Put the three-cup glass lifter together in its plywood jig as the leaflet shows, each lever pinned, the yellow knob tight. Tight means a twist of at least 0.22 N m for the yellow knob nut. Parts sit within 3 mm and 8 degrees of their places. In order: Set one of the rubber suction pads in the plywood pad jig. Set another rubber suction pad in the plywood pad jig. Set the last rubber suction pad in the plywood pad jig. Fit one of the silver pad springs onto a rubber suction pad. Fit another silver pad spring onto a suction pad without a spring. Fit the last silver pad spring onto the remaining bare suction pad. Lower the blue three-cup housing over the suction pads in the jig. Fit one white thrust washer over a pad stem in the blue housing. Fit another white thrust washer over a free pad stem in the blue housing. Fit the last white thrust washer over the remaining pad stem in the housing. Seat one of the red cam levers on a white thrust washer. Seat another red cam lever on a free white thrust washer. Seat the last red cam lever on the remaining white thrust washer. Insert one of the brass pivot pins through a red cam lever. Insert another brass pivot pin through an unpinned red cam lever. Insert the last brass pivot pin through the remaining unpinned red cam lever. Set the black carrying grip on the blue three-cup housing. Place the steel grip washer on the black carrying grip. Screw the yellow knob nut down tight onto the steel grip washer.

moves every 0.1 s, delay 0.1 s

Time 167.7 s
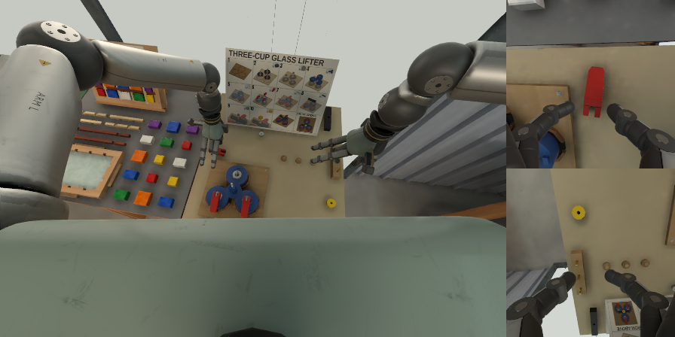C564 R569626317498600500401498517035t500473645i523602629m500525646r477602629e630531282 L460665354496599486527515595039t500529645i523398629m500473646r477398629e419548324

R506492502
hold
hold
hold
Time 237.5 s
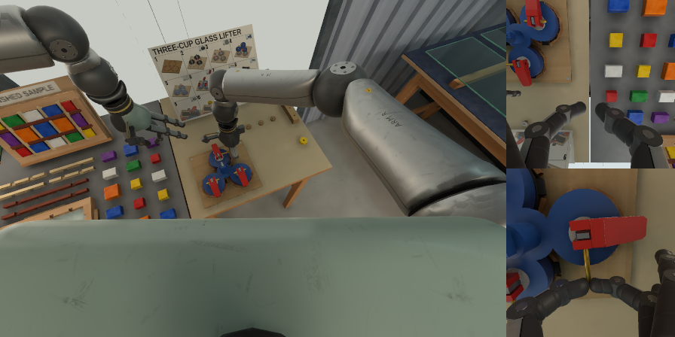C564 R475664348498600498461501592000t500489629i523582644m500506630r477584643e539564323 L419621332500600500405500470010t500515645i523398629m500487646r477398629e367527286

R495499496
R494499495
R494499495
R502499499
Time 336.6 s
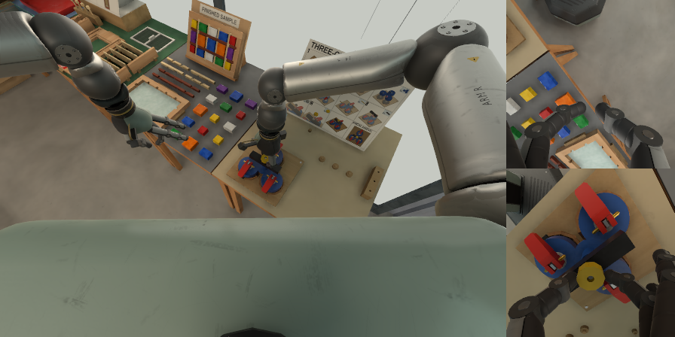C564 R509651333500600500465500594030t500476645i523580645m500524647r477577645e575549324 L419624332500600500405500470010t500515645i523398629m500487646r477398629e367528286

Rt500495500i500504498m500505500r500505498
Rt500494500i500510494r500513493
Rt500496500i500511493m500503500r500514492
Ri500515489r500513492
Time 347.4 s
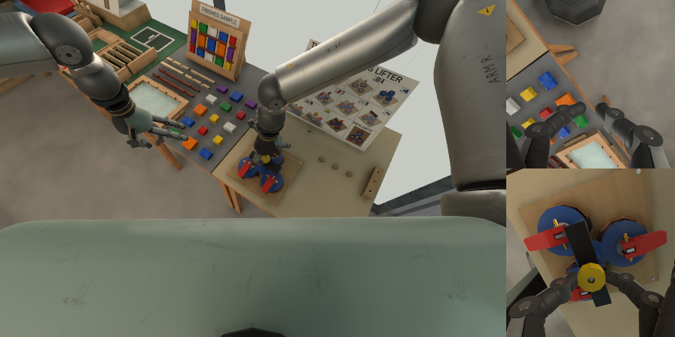C564 R509651332500600500574500567027t500478644i523598633m500522646r477598633e564529325 L419624332500600500405500470010t500515645i523398629m500487646r477398629e367529286

R500501498500553500500t500519492i500493505m500470487r500493505
R500502498500554500500i500493504r500493504e506515501
R500502498500553501500t500518493r500494504
R500502498500553501500i500495503r500493504
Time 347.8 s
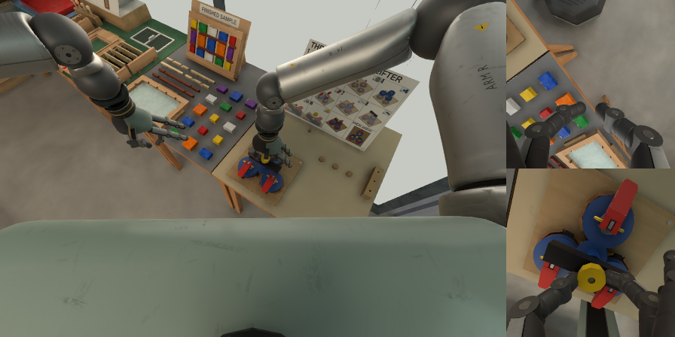C564 R508651332500600500598500483026t500479644i523588640m500522646r477588640e567535325 L418624332500600500405500470010t500515645i523398629m500487646r477398629e366528286

R500502499500553500500i500493503r500493504
R500502499500554500500i500493503r500496502
R500502498500554501500r500497501e505514500 Le501501502
R500502499500553501500i500497502r500497501
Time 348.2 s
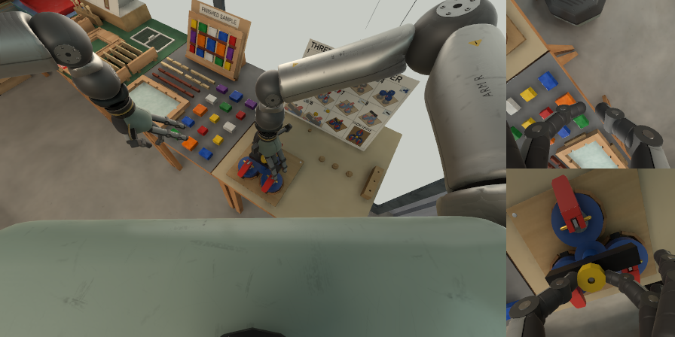C564 R508651333500600500555500417026t500479644i523580644m500522646r477582643e570542325 L418623332500600500405500470010t500515645i523398629m500487646r477398629e366529286

R501502499500553500500
R500502499500554500500i500498501r500497501
R500501499501553500500
R501501499501553500500e502510499
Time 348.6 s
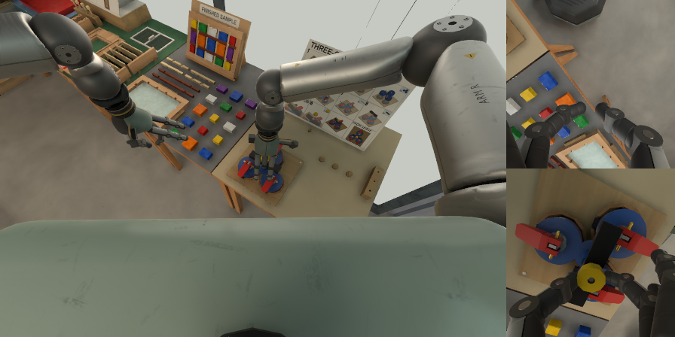C564 R508652333500600500478500402026t500478644i523578645m500522646r477579645e573547325 L418624332500600500405500470010t500515645i523398629m500487646r477398629e366529286

R501502499500553501500e500501500
R501502499500550501500
R501501499500539500500
R500501499500530500500e499503500
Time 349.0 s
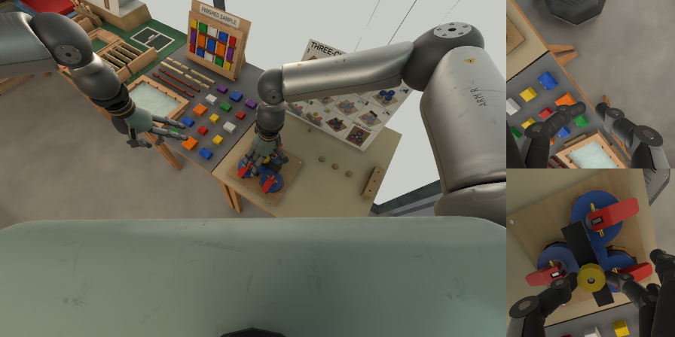C564 R508652333500600500422500438026t500478644i523577645m500522645r477578645e574550325 L418624332500600500405500470010t500515645i523398629m500487646r477398629e366529286

R500502499501525500500e497494501
R500501499501524500500e497493501
R501501499500525500500
R501502499500525500500
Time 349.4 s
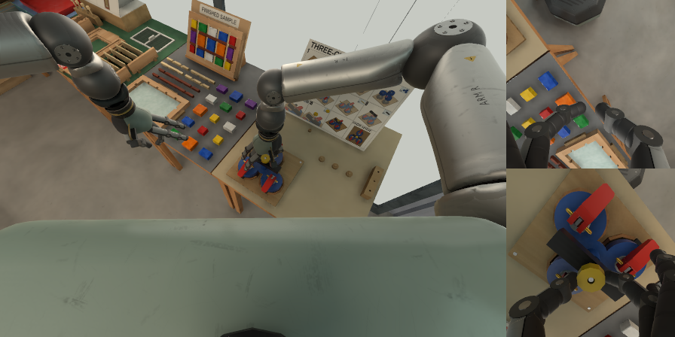C564 R508652333500600500403500475026t500478644i523577645m500522645r477578645e574549325 L418623332500600500405500470010t500515645i523398629m500487646r477398629e366529286

R501501499500524500500
R501501499500524500500e499503500
R501502499500525500500e497495501
R501502499501523500500
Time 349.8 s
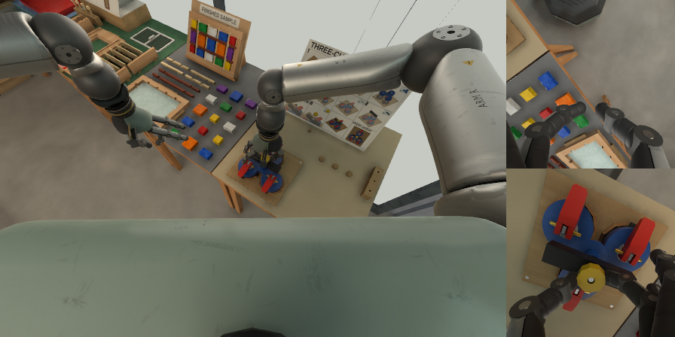C564 R508652333500600500401500517026t500478644i523577645m500522645r477578645e574550324 L418624332500600500405500470010t500515645i523398629m500487646r477398629e366529286

R501501499501516500500
R501501499500511500500
R501502499500509500500
R501499499500497500500
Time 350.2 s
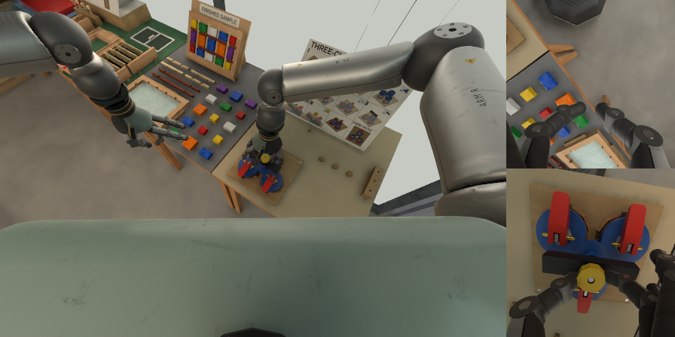C564 R508651333500600500408500539026t500478644i523577645m500522645r477578645e574550325 L418623332500600500405500470010t500515645i523398629m500487646r477398629e366529286

hold
R501500499
hold
hold
R501500499500506500500
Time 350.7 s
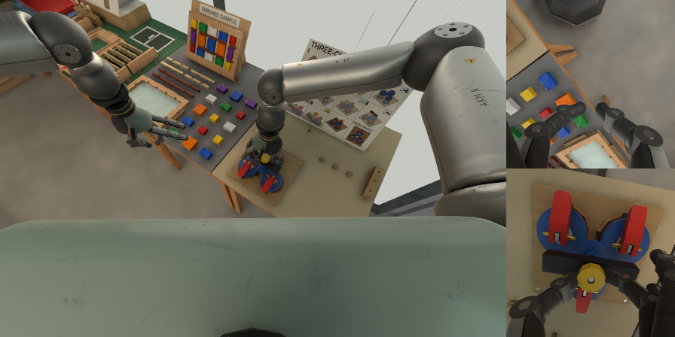C564 R508651333500600500406500535026t500478644i523577645m500522646r477578645e575550324 L419623332500600500405500470010t500515645i523398629m500487646r477398629e366529286

R501501499500512500500
R501501499500515500500e497497501
R501501499501516500500e497493501
R501502499501516500500
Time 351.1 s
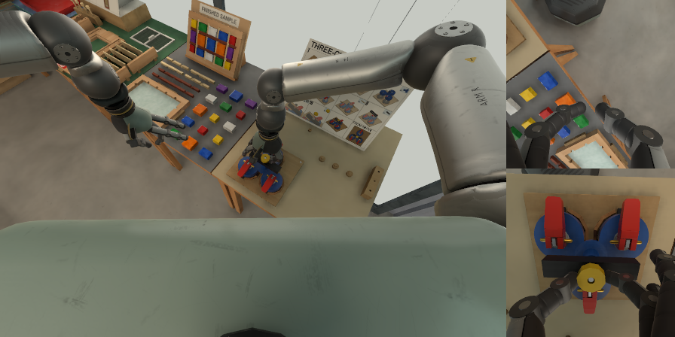C564 R508651333500600500414500550026t500478644i523577645m500522645r477578645e574549325 L418623332500600500405500470010t500515645i523398629m500487646r477398629e366529286

R502502499500515500500e499502500
R502502499500510500500
hold
hold
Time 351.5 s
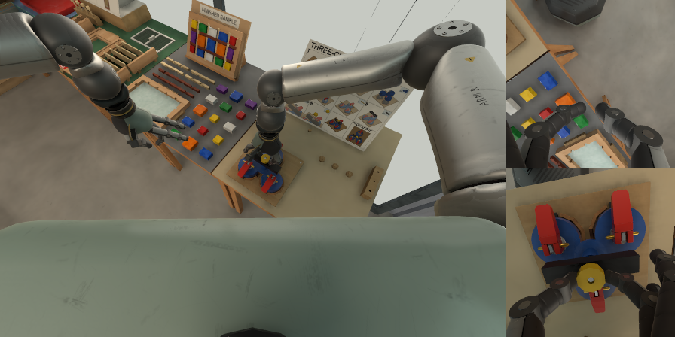C564 R509652333500600501423500564027t500478644i523577645m500522645r477578645e574549325 L418624332500600500405500470010t500515645i523398629m500487646r477398629e366529286

R501502499500509500500
R501502499500516501500
R501502498500512501500
hold
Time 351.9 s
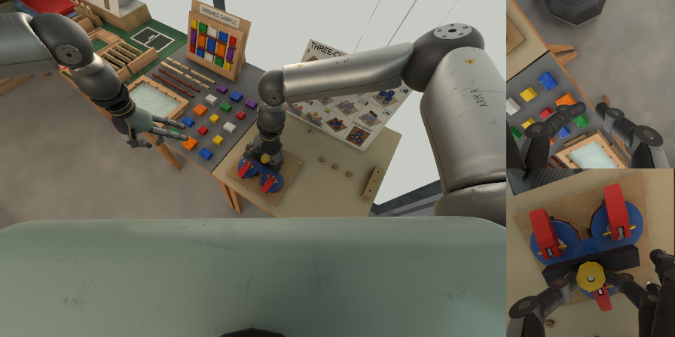C564 R509652333500600501431500572026t500478644i523577645m500521645r477578645e575550325 L418624332500600500405500470010t500515645i523398629m500487646r477398629e366529286

hold
hold
R499501497500509500500
R499501497500519500500
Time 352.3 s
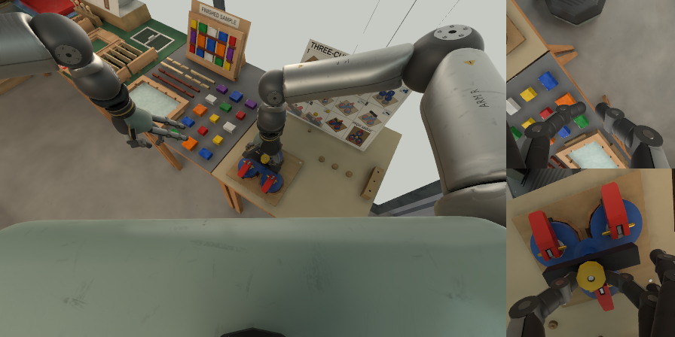C564 R509652333500600501435500576025t500478644i523577645m500521645r477578645e575550324 L418624332500600500405500470010t500515645i523398629m500487646r477398629e366529286

R499501497500522500500e499504500
R498501497500523501500m500473488
R497501497500523501500
R497501497500522501500
